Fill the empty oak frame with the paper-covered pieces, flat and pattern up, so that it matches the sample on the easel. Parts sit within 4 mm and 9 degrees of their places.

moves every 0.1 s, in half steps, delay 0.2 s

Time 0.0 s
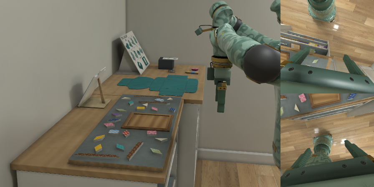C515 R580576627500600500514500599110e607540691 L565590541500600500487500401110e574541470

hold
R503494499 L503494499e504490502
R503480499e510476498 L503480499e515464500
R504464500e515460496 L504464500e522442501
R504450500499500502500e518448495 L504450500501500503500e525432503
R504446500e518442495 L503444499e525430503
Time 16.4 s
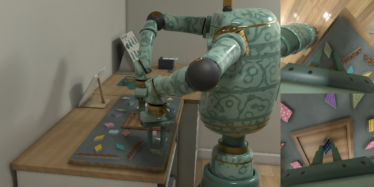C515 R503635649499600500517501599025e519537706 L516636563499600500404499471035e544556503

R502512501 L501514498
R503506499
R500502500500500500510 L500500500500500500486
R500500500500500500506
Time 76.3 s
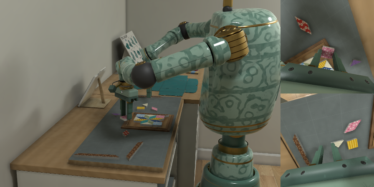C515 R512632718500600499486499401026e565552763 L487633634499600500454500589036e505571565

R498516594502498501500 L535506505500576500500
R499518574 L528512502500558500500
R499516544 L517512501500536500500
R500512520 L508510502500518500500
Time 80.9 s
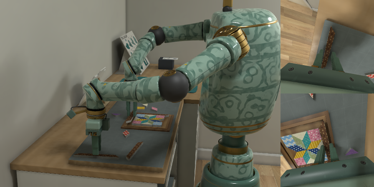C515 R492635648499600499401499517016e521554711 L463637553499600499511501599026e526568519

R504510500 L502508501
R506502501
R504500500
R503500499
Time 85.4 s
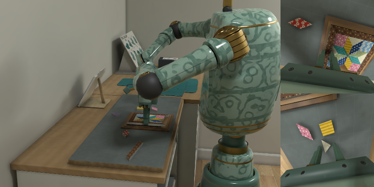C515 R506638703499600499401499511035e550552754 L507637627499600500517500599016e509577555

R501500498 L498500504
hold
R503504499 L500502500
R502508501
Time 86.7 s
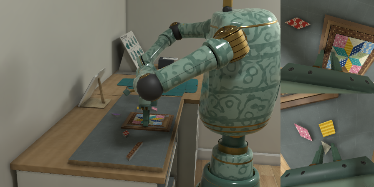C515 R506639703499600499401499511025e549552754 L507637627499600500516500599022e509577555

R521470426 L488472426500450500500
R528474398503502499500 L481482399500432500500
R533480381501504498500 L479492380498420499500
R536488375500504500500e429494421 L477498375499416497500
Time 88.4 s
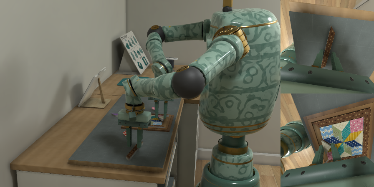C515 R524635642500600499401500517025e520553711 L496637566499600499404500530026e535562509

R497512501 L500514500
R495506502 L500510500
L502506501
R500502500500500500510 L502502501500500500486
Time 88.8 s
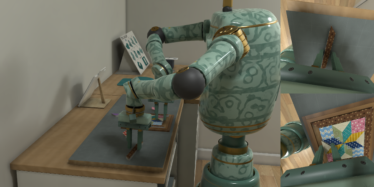C515 R524638642499600499402499517025e521555711 L496639566498600499405499530026e536564509

R500500500502500501506
hold
hold
R502498501 L500498500
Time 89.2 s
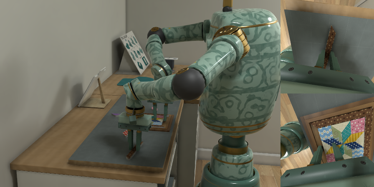C515 R523638643499600500402499517031e521555710 L496640566498600499405499530016e536564509

R501486503 L502486505500500500495
R499474511498500499540 L507474514
R500470529498500499540 L518470537498498499500
R500468548500500500540 L530470564499496497500
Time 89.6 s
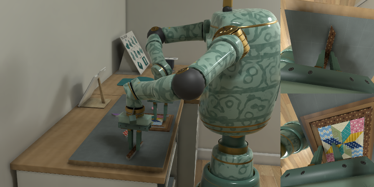C515 R523636643499600500402499517031e521553712 L496638566498600499405499530016e535563509

R497464567500500500540 L538474588501494498500
R497458578501500498536 L545482603500494500500
R498452581 L549490609500496500500
R497446582 L551496610500496500500
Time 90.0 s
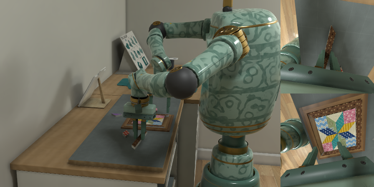C515 R522629655499600499402499517074e525546726 L502632582499600499404499527016e526565518

R497442582 L550498607500494500500
R499442583 L550498607501494498500
R499442583 L549498609501494498500
R496442584 L549500609500494500500
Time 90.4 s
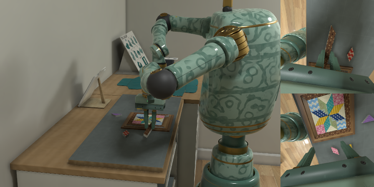C515 R521617672499600499401500517085e537537743 L513632605499600499403499523016e513570537

R497442582 L549502609502494501500
R498444581 L548502606502494501500
R497452569 L542508590e497518598
R497462554 L533514571503498499500
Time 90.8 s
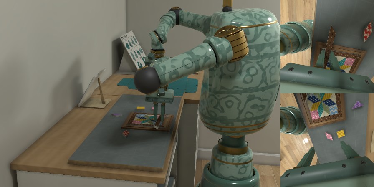C515 R520605690499600499402499517085e553531756 L522632629499600499402499519016e506572563

R498476532 L520516542503498499500
R500488515 L509514518
hold
L500502500
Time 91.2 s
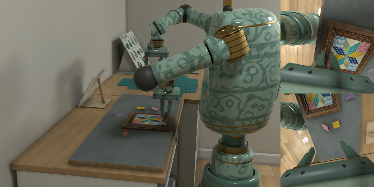C515 R520598700499600499401500517085e561530760 L528635642499600499401499517016e507576575

R500500500
hold
hold
hold
L502506501
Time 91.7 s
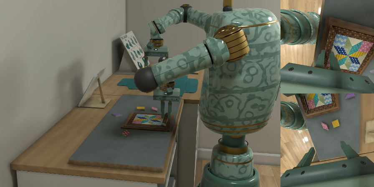C515 R520598700500600500402500517085e561530760 L528636642499600499401499517016e507576574

L502512501
L499510502
L495502502
L495500502
hold
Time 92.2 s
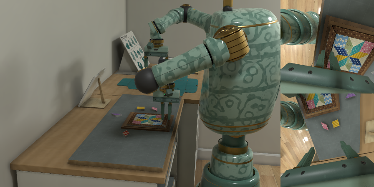C515 R520598700500600500402500517085e561530760 L528638643499600499401499517016e508577575

L500502500
L501504498
hold
L503500499500500500510
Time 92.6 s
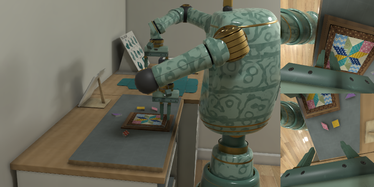C515 R520598700500600500402500517085e561530760 L527638643499600499401499517016e508578574

L503498499500500500506
hold
L500500500
L500498500
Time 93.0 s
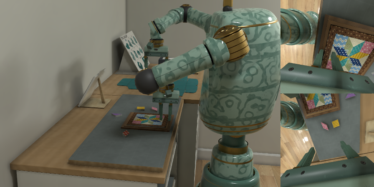C515 R520598700500600500402500517085e561530760 L528638643499600499401499517022e508578574

L499486497
L494474489500500500540
L484470468500500500540
L472468447500500500540
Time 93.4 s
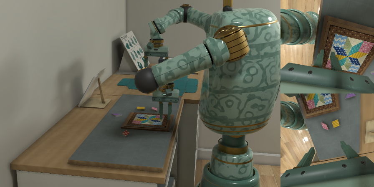C515 R520598700500600500402500517085e561530760 L527636642499600500401499517022e507576574

L463458428500500500533e492468421
L457444416e496458408
L453436412e503450402
L451432411
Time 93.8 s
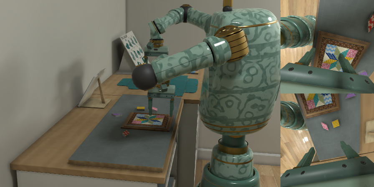C515 R520598700500600500402500517085e561530760 L520626627499600500401499517085e505568557

L454432410
L454432410
L453432412
L454434415
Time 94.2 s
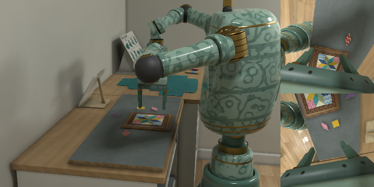C515 R520598700500600500402500517085e561530760 L510612608499600500401499517085e510557536

L460442424
L468454441
L479472464
L491488482
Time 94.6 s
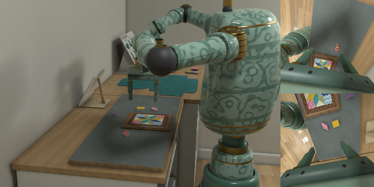C515 R520598700500600500402500517085e561530760 L502599592499600500401499517085e518548522

hold
hold
L500498500
hold
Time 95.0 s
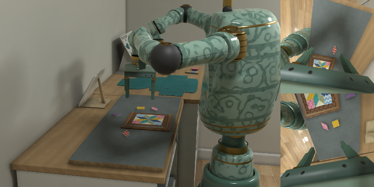C515 R520598700500600500402500517085e561530760 L500598590499600500401499517085e519547521

hold
hold
hold
hold
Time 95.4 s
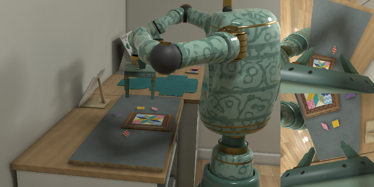C515 R520598700500600500402500517085e561530760 L500598590499600500401499517085e519547521

hold
hold
hold
hold
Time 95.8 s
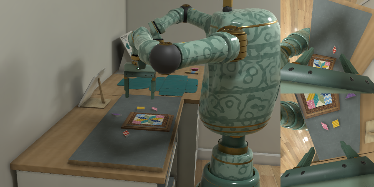C515 R520598700500600500402500517085e561530760 L500598590499600500401499517085e519547521

done
